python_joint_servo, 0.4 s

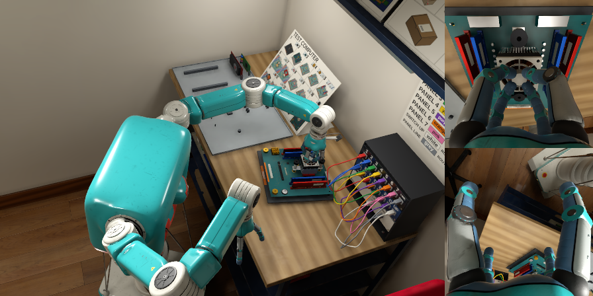R joints 124 66 -81 113 -54 93 149, 367 -177 241, 0 -1 -100, -24 97 -1, 126, tips 0 -73 123, 72 0 123, 0 72 123, -72 0 123. L joints 89 57 -67 69 -86 97 3, 584 318 109, 1 -1 -100, 88 -48 2, 15, tips 0 15 122, 14 0 123, 0 -14 122, -15 0 123. Torso joints 311. Base. Camera 388 -826 1326, -9 67 -73, 98 19 5
right.servo_j([2.157, 1.158, -1.422, 1.975, -0.951, 1.622, 2.608])
right.gripper.move(0.126)
right.move_thumb(0.000, -0.073, 0.123)
right.move_index(0.072, 0.000, 0.123)
right.move_middle(0.000, 0.072, 0.123)
right.move_ring(-0.072, 0.000, 0.123)
left.servo_j([1.558, 0.991, -1.163, 1.200, -1.504, 1.692, 0.047])
left.gripper.move(0.015)
left.move_thumb(0.000, 0.015, 0.122)
left.move_index(0.014, 0.000, 0.123)
left.move_middle(0.000, -0.014, 0.122)
left.move_ring(-0.015, 0.000, 0.123)
torso.move(0.311)
base.move(0.000, 0.000, 0.000)

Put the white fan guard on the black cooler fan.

right.servo_j([2.159, 1.160, -1.421, 1.976, -0.949, 1.623, 2.609])
left.servo_j([1.565, 0.993, -1.161, 1.201, -1.499, 1.703, 0.050])
left.gripper.move(0.001)
left.move_thumb(0.000, 0.004, 0.116)
left.move_index(-0.003, 0.000, 0.113)
left.move_middle(0.000, 0.003, 0.113)
left.move_ring(0.003, 0.000, 0.113)
